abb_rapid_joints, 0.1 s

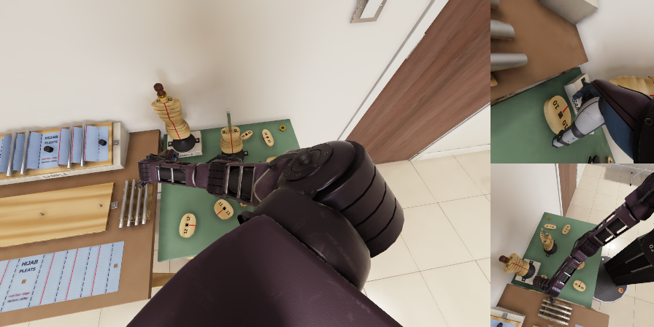R joints 34 6 -42 50 -16 -71 58, 556 -158 35, -14 -31 -94, 91 -41 0, 52, tips 12 -4 105, 13 83 106, 5 37 62, -9 34 56, -18 33 50. Torso joints 767. Base. Head -49 61. Camera 94 -52 731, 32 -37 -87, -76 -65 0
MoveAbsJ [34.4,5.9,-41.8,50.4,-16.2,-70.7,57.9], vmax, fine, tool0;
g_MoveTo 51.6;
Set_thumb [12.5,-4.4,104.8];
Set_index [12.9,82.8,105.5];
Set_middle [5.4,36.8,62.1];
Set_ring [-8.5,33.7,55.5];
Set_little [-17.6,33.1,49.9];
Set_torso [767.3];
Set_base [0.0,0.0,0.0];
Set_head [-49.2,60.6];

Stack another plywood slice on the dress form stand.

MoveAbsJ [34.5,5.3,-42.0,48.0,-16.6,-68.9,58.8], vmax, fine, tool0;
g_MoveTo 48.2;
Set_thumb [12.5,-0.4,104.8];
Set_index [12.9,78.8,105.5];
Set_middle [5.4,36.8,62.2];
Set_ring [-8.6,33.6,55.4];
Set_little [-18.1,33.1,49.3];
Set_base [-0.2,-0.1,0.0];
Set_head [-49.1,60.6];
